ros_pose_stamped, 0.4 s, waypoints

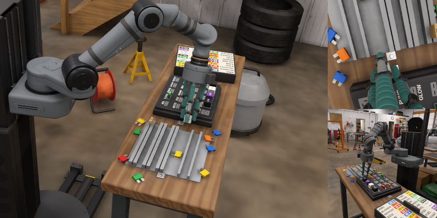R 575 18 49, -5 -30 -95, -93 -34 16, 33. Base. Camera 499 -1274 927, -1 83 -55, 99 8 11
pose: {position: {x: 0.5752, y: 0.0176, z: 0.0487}, orientation: {x: 0.816, y: -0.557, z: 0.065, w: 0.140}}
gripper: {position: 0.0333}
base: {forward: 0.0000, left: 0.0000, turn_left: 0.000}

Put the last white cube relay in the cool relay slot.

pose: {position: {x: 0.5771, y: 0.0329, z: 0.0621}, orientation: {x: 0.823, y: -0.561, z: 0.040, w: 0.085}}
gripper: {position: 0.0306}
base: {forward: 0.0000, left: 0.0001, turn_left: 0.000}
